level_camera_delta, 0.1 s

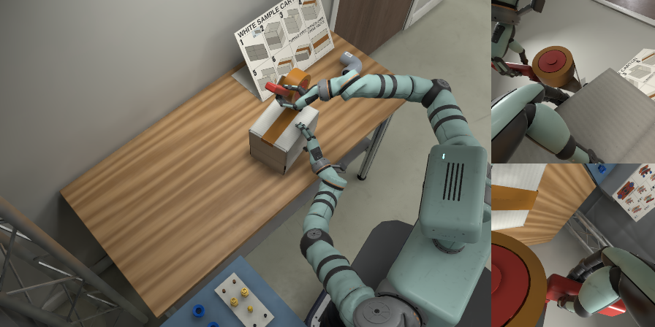R 74 1062 847, -78 15 61, -56 28 -78, 17, tips 10 23 104, 17 50 104, 3 55 106. L 150 1284 827, -43 46 78, 22 89 -40, 81, tips 13 10 103, 18 -89 104, 4 -90 105. Base. Camera 1419, -3 87 49, 100 4 0

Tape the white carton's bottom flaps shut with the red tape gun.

R486506482501499498485t517536482i500486494m500484493 L498506501498500499492t500500501i499515503m501514502 B500500500
